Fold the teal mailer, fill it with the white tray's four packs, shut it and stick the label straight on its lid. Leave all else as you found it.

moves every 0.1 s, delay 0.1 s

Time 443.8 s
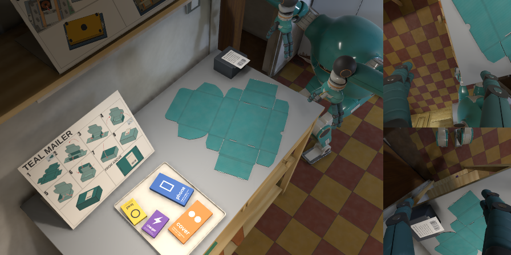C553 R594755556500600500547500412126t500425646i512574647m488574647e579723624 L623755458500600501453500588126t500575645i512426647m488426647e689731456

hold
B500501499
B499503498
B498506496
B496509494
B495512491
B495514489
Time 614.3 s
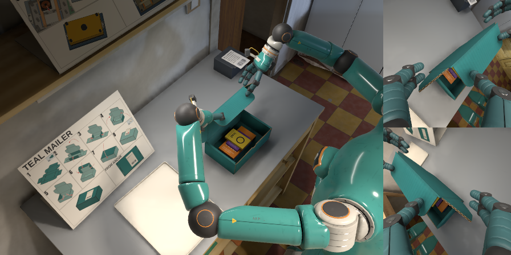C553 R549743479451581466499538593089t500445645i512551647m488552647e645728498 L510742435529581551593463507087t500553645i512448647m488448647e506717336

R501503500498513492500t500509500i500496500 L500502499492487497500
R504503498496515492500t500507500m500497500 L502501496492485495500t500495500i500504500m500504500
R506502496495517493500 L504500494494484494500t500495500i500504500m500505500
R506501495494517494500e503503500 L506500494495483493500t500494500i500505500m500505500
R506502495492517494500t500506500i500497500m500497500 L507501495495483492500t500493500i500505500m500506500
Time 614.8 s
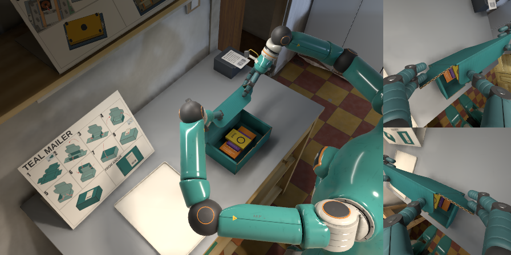C553 R550745479456585473528542586080t500450645i512547647m488548647e644726498 L511744434524585546583458536076t500547645i512453647m488453647e506714336

R505502495491517495500t500506500m500496500 L506501496496484491500t500492500i500506500m500507500
R503501495491515497500i500497500 L506501497498486490500t500491500i500507500m500509500
R502501494490513498500t500506500i500497500m500497500 L506501498499487490500t500494500i500504500m500506500
R501502494490512499500t500507500i500496500m500496500 L505501499500489491500t500494499i500504499m500506499
R501502495490511499500t500508500i500494500m500494500 L505501499501490491500t500492499i500505500m500507499
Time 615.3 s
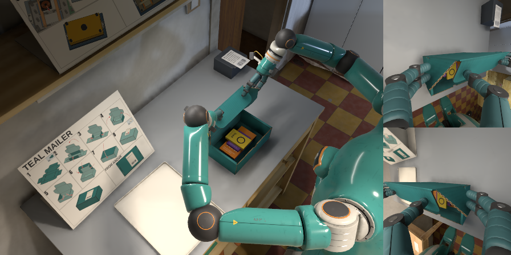C553 R552746476454584471552552568073t500455645i512544647m488545647e647729498 L514744432525584548562448559062t500539646i512462647m488460647e506715332

R500501497493507500500t500509500i500493500m500493500 L504501500500493493500t500492499i500506500m500507499
Rt500510499i500493499m500492499 Lt500492499i500506500m500508499
Rt500511499i500493499m500491499 Lt500492499i500505499m500508499
R500501501500501499500t500511498i500494499m500490499
Rt500511499i500494500m500490499 Lt500496500i500502500m500506500
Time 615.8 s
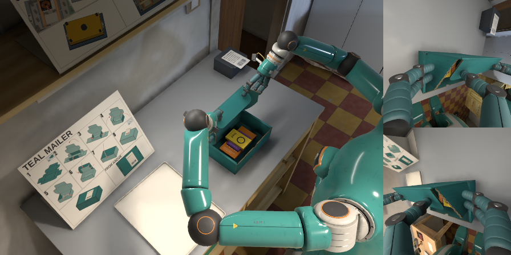C553 R552746474450581468558558557059t500462645i512535646m488541646e648731498 L516744432527581551551442564049t500533645i512468646m488465646e506716330

Rt500510499i500495500m500490499
Rt500510499i500495500m500490499 Lm500505500
Rt500510499i500496500m500490499 Lm500504500
Lt500500501
Rt500506499i500499500m500494499 Lt500501501i500499501m500503500
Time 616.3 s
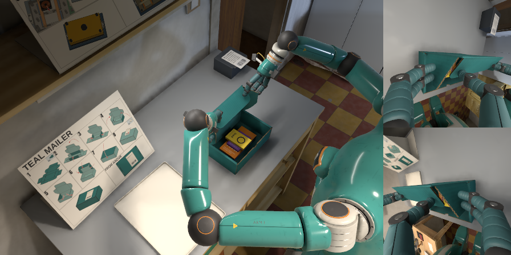C553 R552746474450581468559558557046t500468645i512528646m488534646e648731498 L516745432527581551551443564043t500529645i512470646m488467647e506716330

Rt500504500m500495500 Lt500506501i500496501m500499500
Rt500505500 Lt500508500i500494500m500496500
Rt500504500m500496500 Li500495500m500496500
Rt500503500i500501501 L500500500m500497500
Rm500497500 Lm500498500
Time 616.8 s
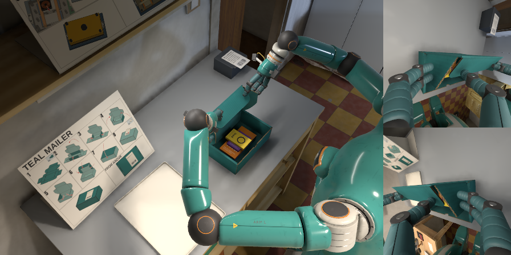C553 R553746474450581468559558557043t500469645i512527646m488532647e649731498 L516744432527581551551443564054t500536646i512466647m488464647e506716330

Rt500502500i500502501
Rm500498500
Lt500499500i500501500m500499500
R497501501496499498500t500501500i500501500 L499500502499500496500t500497500i500502500m500502500
R493500501491496496500i500501500 L498499504498500490500t500493499i500505499m500505499
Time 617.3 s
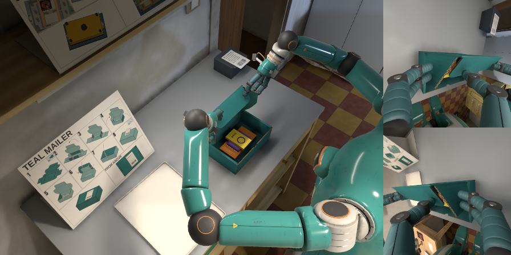C553 R553746474450581468559558557045t500469646i512529647m488533647e649731498 L516744432527581551551443564057t500537645i512465647m488462647e506716330

R492500500489494498500t500498500i500503500m500499500 L499499505500502488500t500490498i500508499m500509499
R495500497490494503500t500499500i500502500m500498500 L501500503505505490500t500495499i500504499m500506499
R498500496492494508500t500498500 L503500501510506493500t500497500i500503500m500507500
R499500495494493511500 L504499500512505495500t500498500i500503500m500507500
R500500495494494513500m500497499 L503499500513505496500t500503502i500498501m500506501
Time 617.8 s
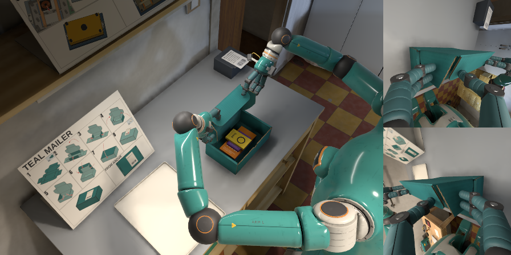C553 R551745473452573451551569552047t500468645i512531647m488533647e646734496 L516744433544572553544431557045t500529644i512471646m488464646e506721332

R499500496493495514500t500499500i500502500m500498499 L502499501514505495500t500506502i500497501
R499500497493497514500t500499500 L503500501515503495500t500507501i500496500m500503500
R499501498494500514500i500501500m500498500 L502502501515499495500t500503500i500497500
R499501497496501511500 L502502501511498497500
R499501498498500505500m500499500 Lm500499500
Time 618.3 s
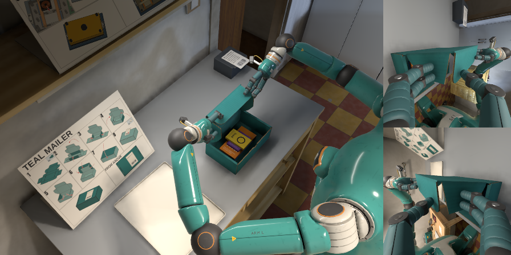C553 R551744472440553440529584545051t500465645i512534646m488532646e652745494 L518743433552552568541415534050t500535646i512466646m488469647e508731325

Rt500503500i500498500m500499500 Lt500499500i500501501
Rt500506499i500495499m500497499 Li500503501
L501502502500501499500m500499500
Rt500506499i500495500m500497500 Li500504501
L501501502
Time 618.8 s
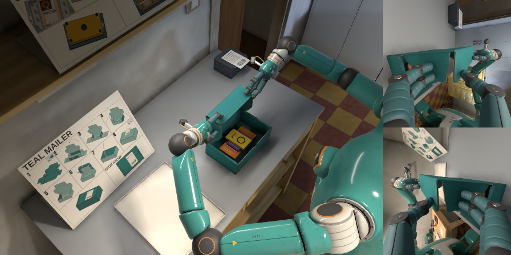C553 R551744471438550440526586544048t500467645i512534646m488529646e653747493 L518743433552549570540414532050t500534646i512466647m488468647e508732324

hold
Rt500503500i500496500m500500501 Li500503500
Rt500502500m500501500
R498499499496502502500t500501500i500497500m500502500 Li500504500
R497497500491507503500t500501500m500502500
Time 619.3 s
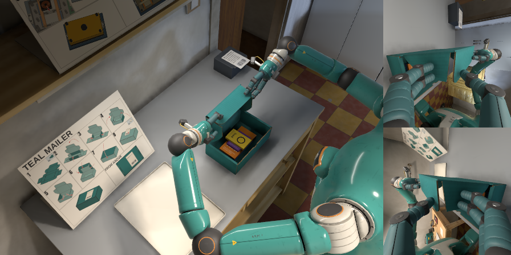C553 R550744471437549440526586543047t500467645i512534646m488528646e653747493 L518743433552549570540414532049t500534646i512466647m488468647e508732324

R496495500489510502500t500494500i500503500m500508500
R495495500489512501500t500497500i500498500m500504500 Li500504499
R494495500491512498500t500491500i500505500m500511500 L502501501
R494496500495512492500t500498500i500499500m500505500
R493497499498512488500t500493500i500506500m500511500 Li500505499
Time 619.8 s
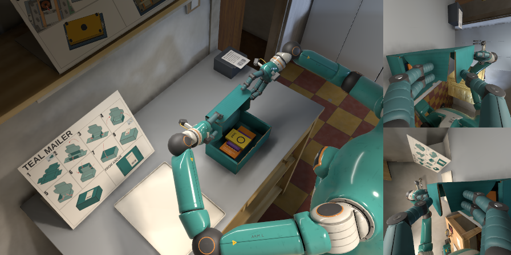C553 R548743472426541447535591522059t500462646i512539646m488537646e658751492 L518743434552549570540414531050t500534646i512466647m488468647e508733324

R494498500499512487500t500499500i500502500m500506500
R494499501500511486500t500494500i500508500m500510500 Li500506499
R494500501500511486500t500498500i500503500m500505500 Lt500499499
R494500501500512486500t500494500i500505500m500507500
R495501502499512486500t500497500i500501500m500503500 Lt500498499
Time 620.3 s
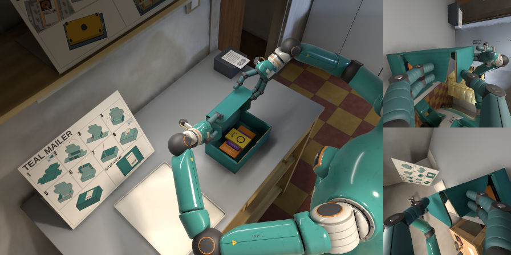C553 R545743473430561463561578511073t500457646i512545647m488549646e655740496 L518743434552549570540414531050t500535646i512467646m488468647e508733324

R495501502499512487500t500494500i500503500m500505500
R495502502499512487500t500496500m500503500
R494502502500510486500m500501500
R494504500503506484500t500501500i500499500m500502500 Lt500499500i500505500m500501500
R495504498505502483500t500504500i500497500m500497501 L503501499498501497500t500497500i500503500m500503500
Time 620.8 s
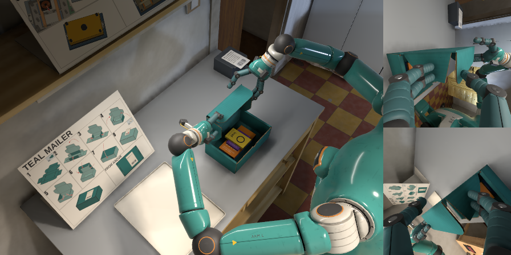C553 R543744474442578476581559496083t500451646i512548647m488555646e646730497 L518743434552549570540414531050t500534645i512467646m488468647e508733324

R495504497506500483500t500507500i500495500m500493501 L507501497495503493500t500494499i500504499m500505499
R497505495508497486500t500506500 L510501495493505490500
R500504493511493491500 L511502495493505489500t500494499i500505499m500504499
R503504490513490495500 L509502496494504492500i500505500
R505503487513488498500t500501500i500499500 Lt500496500m500502500
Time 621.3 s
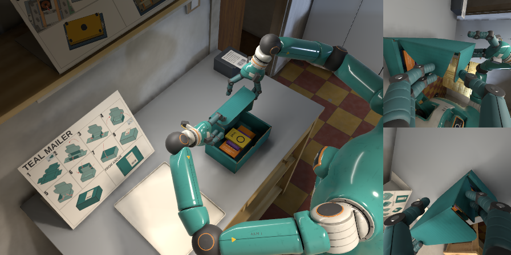C553 R542747472465593488593536510073t500458646i512543647m488552647e631720494 L522743431563547562529412538042t500530644i512469645m488473646e508733326

R506502487511487500500t500505499i500495500m500492500 L504502498500502501500i500505500m500502500
R506501488508486501500t500497500i500501500m500492500 L507505495503505505500t500497500m500502500
R506501489504489502500m500492500 L510506492504506507500t500497500i500505500m500502500
R507502491500493505500t500494500i500502500m500493500 L510506492504507508500t500496500i500505500m500502500
R508503492499495507500i500501500m500492500 L509507492504507509500t500498500
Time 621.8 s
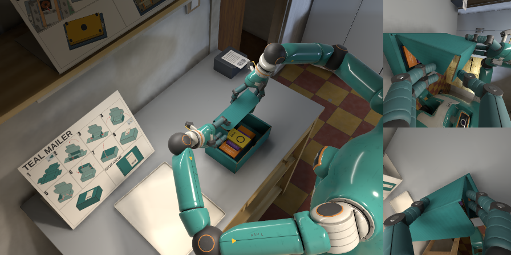C553 R546748466465593495587535536073t500456646i512544647m488548647e631719494 L525745428564550558537413533037t500527645i512471646m488476646e508733325

R509504493499496507500t500498500 L509508493504507508500i500503500
R509504493498496507500m500493499 L509508493503507508500t500499500m500499501
R509505493498495506500m500493499 L509509493503507509500t500501500i500501500
R506504494499496504500 L507507495502505507500
Lm500499500
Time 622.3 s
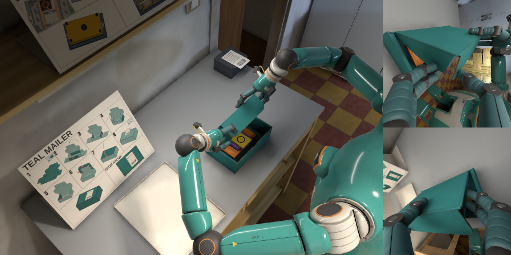C553 R550750462454588489579546542074t500453645i512544647m488543646e640724497 L530749424563557553555419521036t500528645i512473646m488475646e509734323

Rt500501500i500499500m500495500
hold
R500500499t500501500
Rt500501500m500496500
R501501499500500501500 L500501500500501500500
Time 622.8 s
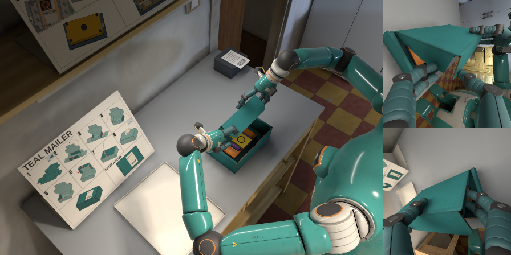C553 R551750462454588489578547542073t500454645i512544647m488543646e642725497 L530749424562557553556420521038t500529645i512473646m488475646e509734322

R505502500500500502500t500502500 L500503500501504502500
R509503500500499503500m500497501 L501505500501506505500
R509506499499497504500 L504507497501507507500
R508508496499494505500m500498501 L506509495501507509500t500499500
R508509495500493505500t500504500 L507510495501507510500
